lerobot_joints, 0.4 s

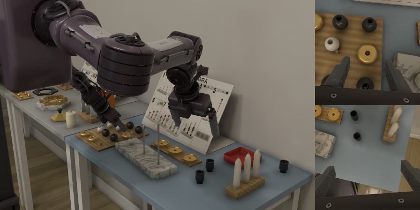R joints 116 104 -124 132 -61 -15 96, 392 -345 270, 41 13 -90, 29 -96 0, 110. L joints 54 52 -105 102 -6 -48 104, 483 192 68, 60 -1 -80, -1 -100 0, 58. Torso joints 919. Base. Camera -353 -1063 709, 60 72 -34, 77 -64 0
{"right_j1.pos": 115.7, "right_j2.pos": 104.5, "right_j3.pos": -124.4, "right_j4.pos": 131.5, "right_j5.pos": -61.0, "right_j6.pos": -14.8, "right_j7.pos": 95.7, "right_grip.pos": 100, "left_j1.pos": 53.5, "left_j2.pos": 51.9, "left_j3.pos": -105.2, "left_j4.pos": 102.2, "left_j5.pos": -6.3, "left_j6.pos": -47.8, "left_j7.pos": 103.6, "left_grip.pos": 53, "t1.pos": 918.9, "forward.pos": 0.0, "left.pos": 0.0, "turn_left.pos": 0.0}

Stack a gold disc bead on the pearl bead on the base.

{"right_j1.pos": 115.7, "right_j2.pos": 104.4, "right_j3.pos": -124.4, "right_j4.pos": 131.5, "right_j5.pos": -61.0, "right_j6.pos": -14.8, "right_j7.pos": 95.7, "right_grip.pos": 100, "left_j1.pos": 53.2, "left_j2.pos": 51.1, "left_j3.pos": -105.1, "left_j4.pos": 100.6, "left_j5.pos": -6.2, "left_j6.pos": -47.2, "left_j7.pos": 103.5, "left_grip.pos": 53, "t1.pos": 918.8, "forward.pos": 0.1, "left.pos": 0.0, "turn_left.pos": 0.0}
